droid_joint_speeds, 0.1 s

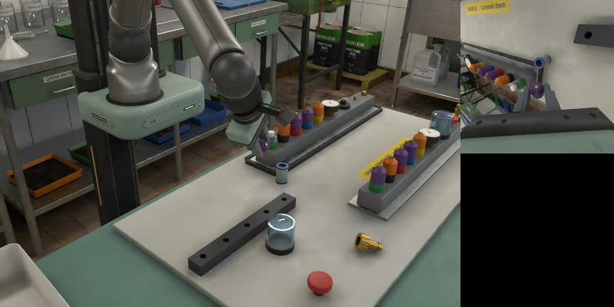R joints 26 40 11 91 22 69 -40, 555 -58 101, -13 52 -84, 17 -82 -54, 26. Torso joints 530. Camera 1079 -722 542, -59 65 -48, 74 68 0

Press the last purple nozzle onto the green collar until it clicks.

[0.22, -0.26, 0.24, 0.45, 0.21, -0.50, -0.71, 0.99, 0.000]
